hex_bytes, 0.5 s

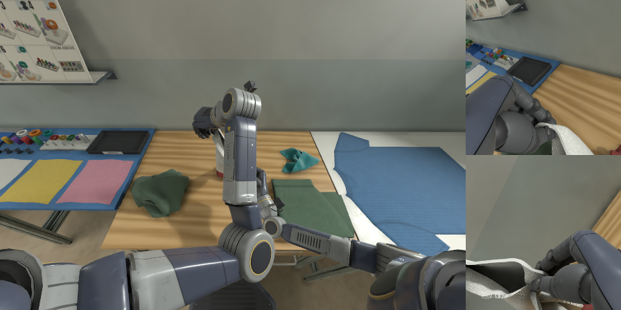R 33 518 385, -82 -17 55, 55 0 83, 0, tips 18 43 126, 23 56 127, 8 50 127, -13 47 122, -28 49 110. L -73 378 445, -1 96 29, 84 16 -51, 0, tips 15 -41 125, 22 -51 126, 3 -49 126, -13 -47 122, -28 -49 109. Base. Head 0 49. Camera 846, 0 75 66, 100 0 0

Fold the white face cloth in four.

83B8A06B7A777FB878FFF80080080080080080080080080080080080080080080079E8FB84781278CB7CFFF800800800800800800800800800800800800800800800800800800800800
